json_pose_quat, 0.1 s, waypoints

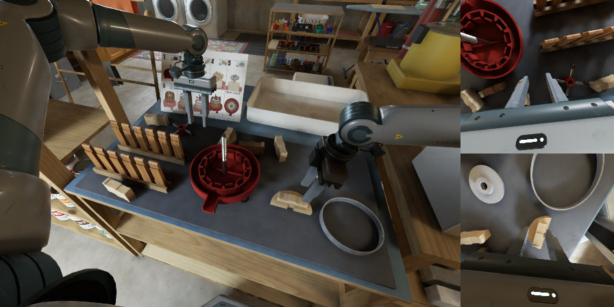R 508 -102 85, 0 13 -99, -100 -8 -1, 46. L 652 300 152, -12 0 -99, 5 100 0, 47. Base. Head 17 46. Camera 133 23 583, 66 20 -72, 29 -96 0
{"right": {"position": [0.508, -0.102, 0.085], "rotation": [0.046, -0.733, 0.677, 0.044], "gripper": 0.046}, "left": {"position": [0.652, 0.300, 0.152], "rotation": [0.058, -0.023, -0.998, 0.000], "gripper": 0.047}, "base": [0.000, 0.000, 0.000], "head": [0.290, 0.802]}

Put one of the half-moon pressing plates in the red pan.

{"right": {"position": [0.497, -0.099, 0.074], "rotation": [0.050, -0.702, 0.708, 0.048]}, "left": {"position": [0.712, 0.277, 0.092], "rotation": [0.044, -0.019, -0.999, -0.002]}, "head": [0.282, 0.800]}
